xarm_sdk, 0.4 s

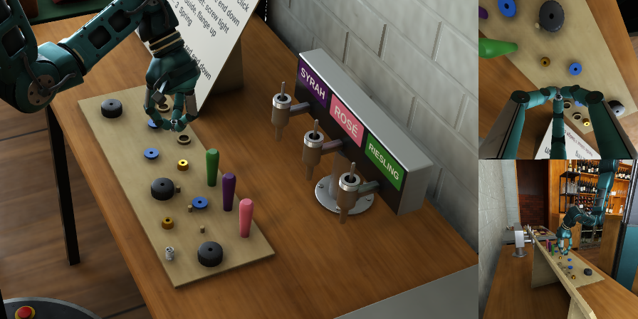R 278 283 80, 0 0 -100, -91 41 0, 9, tips 0 -13 152, 11 6 152, -11 6 152. Base. Camera 709 -799 1010, -20 72 -66, 95 30 4
arm.set_servo_cartesian([277.8, 282.8, 79.5, -179.8, 0.2, -114.3])
arm.set_gripper_position(52)
arm.move_thumb(0.0, -13.0, 151.9)
arm.move_index(11.0, 6.3, 151.6)
arm.move_middle(-11.2, 6.5, 151.8)
base.move(0.0, 0.0, 0.0)

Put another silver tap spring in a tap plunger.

arm.set_servo_cartesian([340.9, 269.8, 149.6, -180.3, -0.1, -112.2])
arm.set_gripper_position(0)
arm.move_thumb(0.0, -5.6, 148.6)
arm.move_index(1.4, 1.1, 146.6)
arm.move_middle(-1.6, 1.3, 146.8)
base.move(-0.2, 0.0, 0.0)
